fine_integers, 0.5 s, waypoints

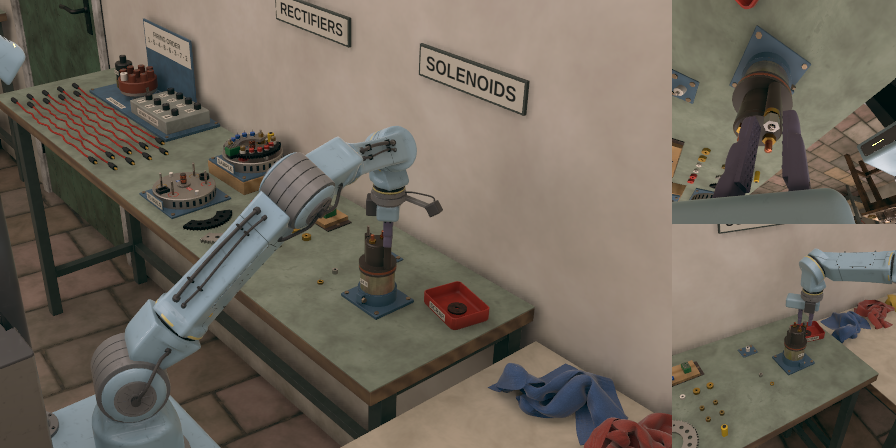R 650 49 164, -1 0 -100, -69 -72 1, 22. Camera -399 -1164 1080, 53 70 -48, 79 -61 -1
64957,4924,16427,29103,-11727,-87,2228

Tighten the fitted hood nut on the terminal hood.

65305,5291,16467,28411,-13282,44,828
